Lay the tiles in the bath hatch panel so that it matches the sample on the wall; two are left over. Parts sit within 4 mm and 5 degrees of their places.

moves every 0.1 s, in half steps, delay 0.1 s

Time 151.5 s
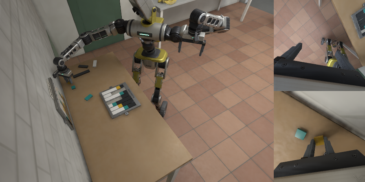C549 R345739490500600500407500536029e385674550 L567651453500600500407500536110e619629490

R560460472500512500500
R588474462500516500500
R607488455502520499500
R615496449501524497500e504502482
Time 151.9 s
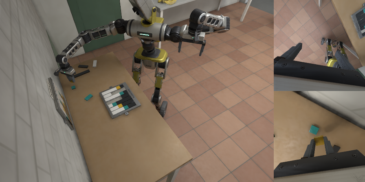C549 R354730486500600500409500542029e384672552 L567651453500600500407500536110e619629490

R621500446501524497500
R621498448500522500500
R621500448500522500500
R621502448499524498500
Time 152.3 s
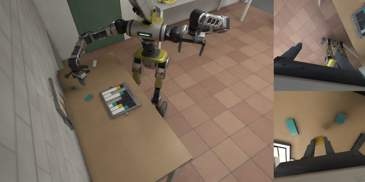C549 R379729475500600500417500556029e385674545 L567651453500600500407500536110e619629490

R619502447499524498500
R619500447500524500500e532508430
R619498447500524500500
R621500446500524500500
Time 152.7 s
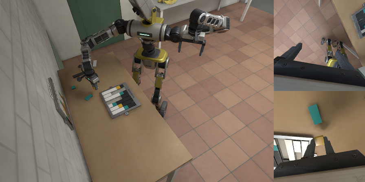C549 R408729462499600500430499571029e391677532 L567651453500600500407500536110e619629490

R620504448499524498500
R618508449499522498500
R610514451500522500500
R599518457500520500500
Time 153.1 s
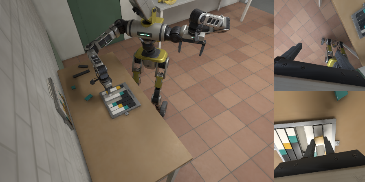C549 R434730451500600500443500582029e403680516 L567651453500600500407500536110e619629490

R571518468499514498500
R544516480499508498500
R520510490e513500491
Re503494496
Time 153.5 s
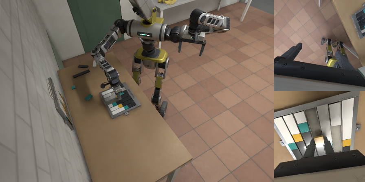C549 R449733444500600500452500588029e415683506 L567651453500600500407500536110e619629490

hold
R498500501
hold
R500506500
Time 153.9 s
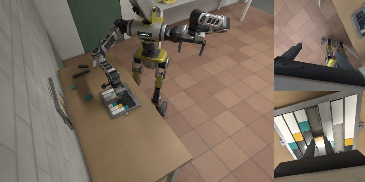C549 R451734443500600500453500588029e415682506 L567651453500600500407500536110e619629490

R500510500498502501500
R505512502
R510508506
R509506504
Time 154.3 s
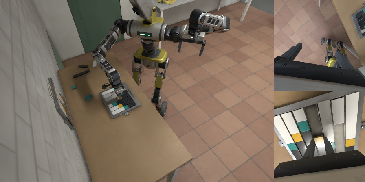C549 R451736443500600500454500589029e415683506 L567651453500600500407500536110e619629490

R503506501
hold
R500502500
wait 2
R500502500500500500510
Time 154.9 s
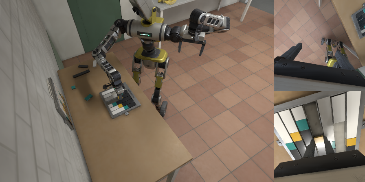C549 R452737444500600500454500589029e415684506 L567651453500600500407500536110e619629490

R500502500500500500509
hold
hold
R500496500
R500484500
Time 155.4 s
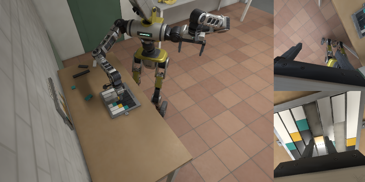C549 R452737444500600500454500589038e416684506 L567651453500600500407500536110e619629490

R494470505500498500508
R487466518500494500500
R476474541500486500500
R458482568500478500500
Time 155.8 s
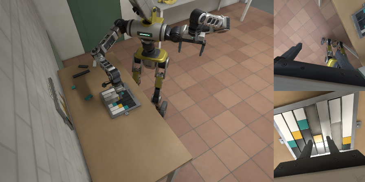C549 R451732445500600500452500588046e413682507 L567651453500600500407500536110e619629490

R444490589502472499500
R437494601502470499500
R435498607500468500500e425488601
R434500609500466500500
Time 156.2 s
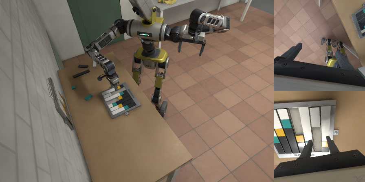C549 R440729463500600500436500577046e399682522 L567651453500600500407500536110e619629490

R434500609503464501500
R434500609503466501500
R434502609502466499500
R432502609502466499500
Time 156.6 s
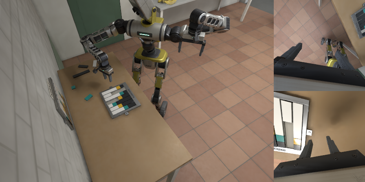C549 R426729486499600499419500558046e386678547 L567651453500600500407500536110e619629490

R433500608502466499500
R433500608500466500500
R433500608501466502500
R433500608501466502500
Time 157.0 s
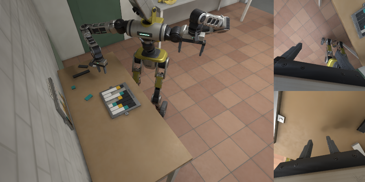C549 R412729510500600499407500536046e383667576 L567651453500600500407500536110e619629490

R433500608502466499500
R434502609502466499500e558432605
R436506604501468502500
R439510596500470500500
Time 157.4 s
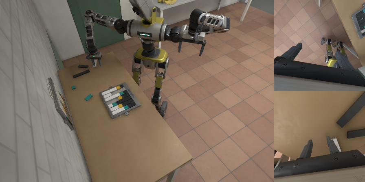C549 R399729530500600500401500514046e393651601 L567651453500600500407500536110e619629490

R450512579500476500500
R468510552501484502500
R483506529501490502500
R492504511
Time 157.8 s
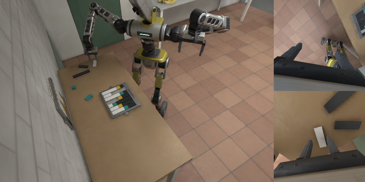C549 R387731550500600499400500494046e403642612 L567651453500600500407500536110e619629490

hold
R500500500
hold
R502508499
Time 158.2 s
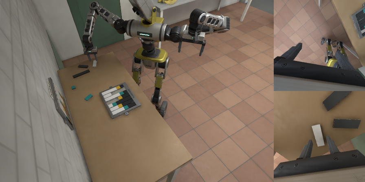C549 R386732551500600500400500492046e403642612 L567651453500600500407500536110e619629490

R504526498
R504538500
R504536498
R502526499
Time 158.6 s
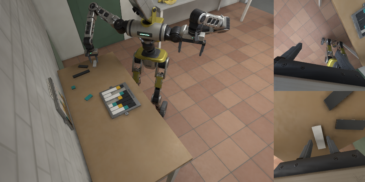C549 R387738551500600500400500492046e401643611 L567651453500600500407500536110e619629490

R500514500
R500506500500500500477
hold
hold
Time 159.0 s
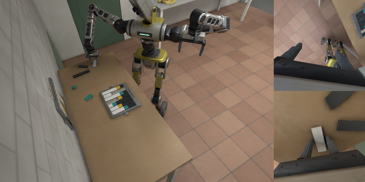C549 R387740551500600500400500492030e400644609 L567651453500600500407500536110e619629490

hold
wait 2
R500488500500500500490
R501472497
R508458485500504500500
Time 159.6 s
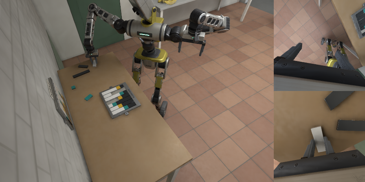C549 R387739551500600500400500492029e400644609 L567651453500600500407500536110e619629490

R515452468500510500500
R529462434502518499500e473530478
R542476405502528499500
R551488384500534500500
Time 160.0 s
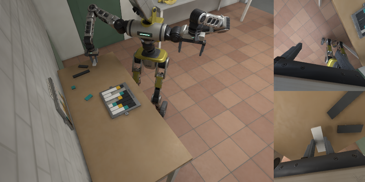C549 R392730541500600500400500502029e399645608 L567651453500600500407500536110e619629490

R555494374500536500500
R558498370500538500500
R558500370498538501500
R560502371497538499500
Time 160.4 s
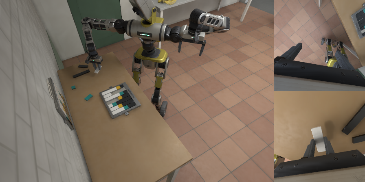C549 R403729514500600501404499529029e385661586 L567651453500600500407500536110e619629490

R559500369499538498500e497558352
R559500369500538500500
R559500369498538501500
R560502371498538501500
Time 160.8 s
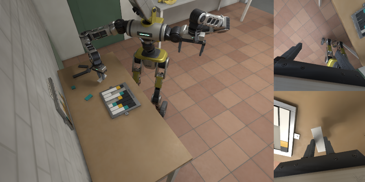C549 R414729489500600501414499552029e384675554 L567651453500600500407500536110e619629490

R558500372498538501500
R558504372500538500500
R558510372497536499500
R553516379497534499500
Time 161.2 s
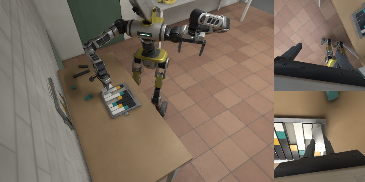C549 R428730458500600502435499576029e396680525 L567651453500600500407500536110e619629490

R549518392498530501500
R535520422498522501500
R520518452496514500500
R507512479497508499500
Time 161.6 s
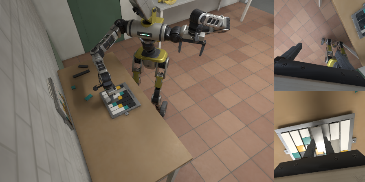C549 R437733439500600501450499587029e413681506 L567651453500600500407500536110e619629490

R501504493
hold
hold
R497506499
R497512499
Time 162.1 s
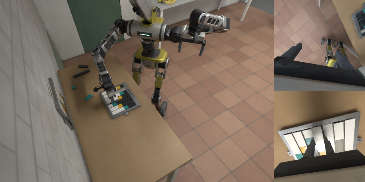C549 R438734436500600500453500588029e416681505 L567651453500600500407500536110e619629490

R501512502500498500500
R506508504
R506506504
R503506501
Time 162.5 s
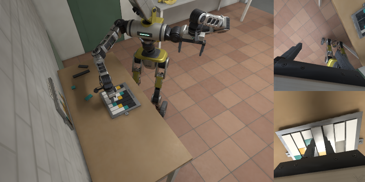C549 R438736436500600500453500588029e416682505 L567651453500600500407500536110e619629490

R500504500
hold
hold
R500502500500500500510
R500502500500500500509
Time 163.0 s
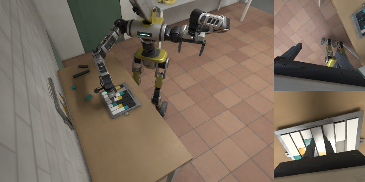C549 R439737436500600500453500588029e416683505 L567651453500600500407500536110e619629490

hold
hold
R500496500e496490500
R500482500
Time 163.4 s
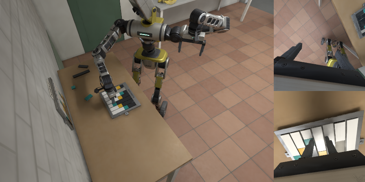C549 R439737437500600500453500588038e416683505 L567651453500600500407500536110e619629490

R492470502500500500508
R479468511
R451474523500502500500
R419480539
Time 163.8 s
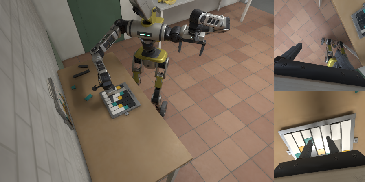C549 R436731438500600500453500588046e414680506 L567651453500600500407500536110e619629490

R394488551
R381494558
R376498560500502500500e437488575
R374500561
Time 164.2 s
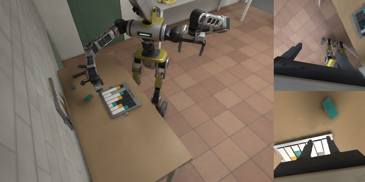C549 R412729449500600500453500589046e401679518 L567651453500600500407500536110e619629490

R373500560500502500500
R373502560
R373502560
R374504561500502500500
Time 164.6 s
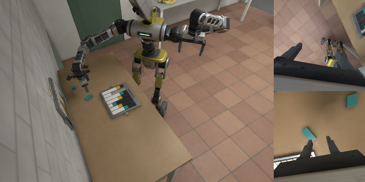C549 R385729462500600500455500589046e390677533 L567651453500600500407500536110e619629490

R380506559
R387510555501502502500
R408510544
R438510529
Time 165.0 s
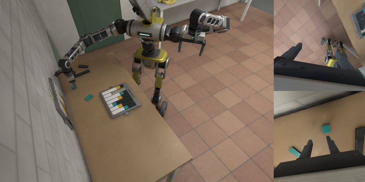C549 R360731475500600500456500590046e387675541 L567651453500600500407500536110e619629490

R467508514e498492501
hold
hold
hold
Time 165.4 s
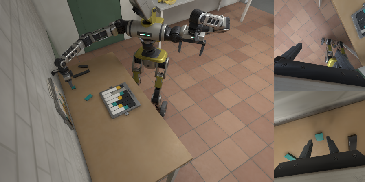C549 R354732478500600500456500590046e386674542 L567651453500600500407500536110e619629490

R500500500
R500504500
R501518502
R503532501500498500500
R503538501
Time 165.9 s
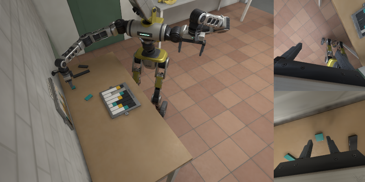C549 R354733478500600500456500590046e387675542 L567651453500600500407500536110e619629490

R502532499
R500520500
R500508500500500500477
R500504500
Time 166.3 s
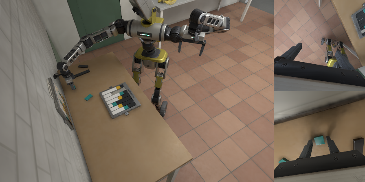C549 R354740478500600500455500589046e387677541 L567651453500600500407500536110e619629490

hold
hold
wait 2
R500488500500500500490
R502474499
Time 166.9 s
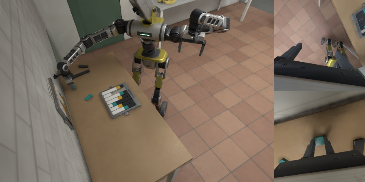C549 R354740478500600500455500589029e387677541 L567651453500600500407500536110e619629490

R513458495
R532452493
R563460484
R593474475
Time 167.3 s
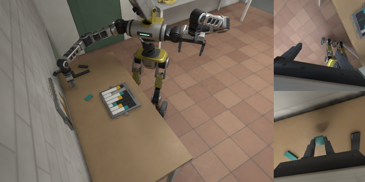C549 R357733477500600500455500589029e386675543 L567651453500600500407500536110e619629490

R613488472501498497500
R623494469e504502487
R627498467
R626500465
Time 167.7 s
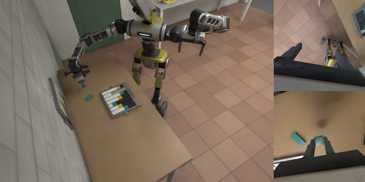C549 R384729470500600500454500589029e386675543 L567651453500600500407500536110e619629490

R627502467
R627500467
R627504467500498500500
R625508468
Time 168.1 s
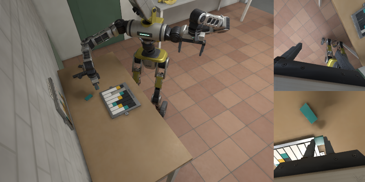C549 R411729463500600500454500589029e391679534 L567651453500600500407500536110e619629490

R617514470e540514442
R603518473e542512445
R575518480e534512460
R547516487
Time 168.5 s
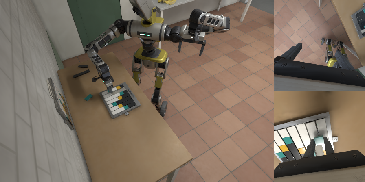C549 R435732457500600500453500589029e399682521 L567651453500600500407500536110e619629490

R521510494
hold
hold
hold
R498506501
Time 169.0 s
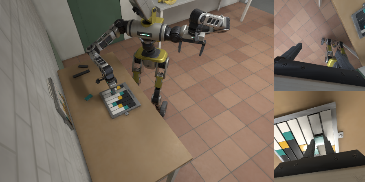C549 R439734455500600500454500589029e403684518 L567651453500600500407500536110e619629490

R496512502
R493512499
R489506496
R493506495
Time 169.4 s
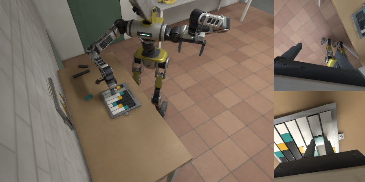C549 R438736455500600500454500589029e402684518 L567651453500600500407500536110e619629490

R496506497
R500506500
hold
hold
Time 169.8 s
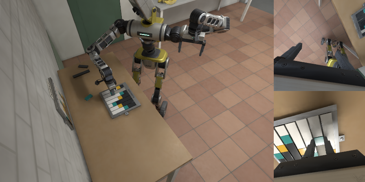C549 R437737455500600500453500589029e402685518 L567651453500600500407500536110e619629490

hold
hold
R500500500500500500510
R500500500500500500509
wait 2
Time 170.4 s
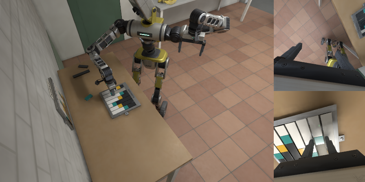C549 R437737455500600500453500588038e403685518 L567651453500600500407500536110e619629490

R500494500
R500482500
R496470504500500500508
R486468516500504500500
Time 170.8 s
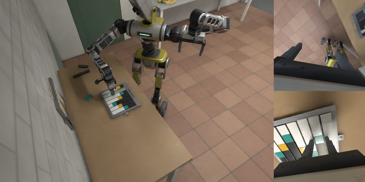C549 R437734455500600500453500588038e402684518 L567651453500600500407500536110e619629490

R466474540500508500500
R445482564500514500500
R427490582500518500500
R418494591500520500500e443482605
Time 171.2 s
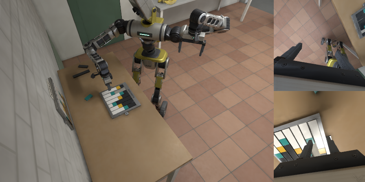C549 R428729465500600500460500592046e396682526 L567651453500600500407500536110e619629490

R415498597502520499500e450472613
R414500600502522499500
R414500600502522499500
R415500597500522500500
